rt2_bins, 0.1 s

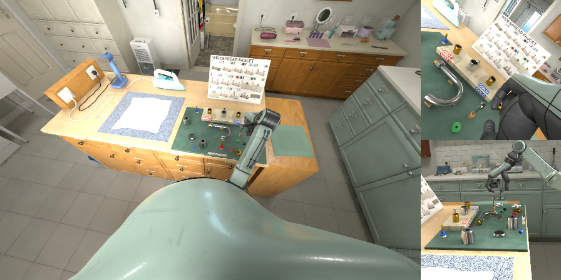R 558 -314 116, 1 0 -100, 98 -18 1, 12, tips 22 34 129, 23 79 131, 8 52 89, -14 48 80. Camera 99 -13 762, 55 -10 -83, -18 -98 0

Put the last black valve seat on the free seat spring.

0 120 128 116 128 128 116 227 128 128 128 128 128 128 128 128 128 128 128 128
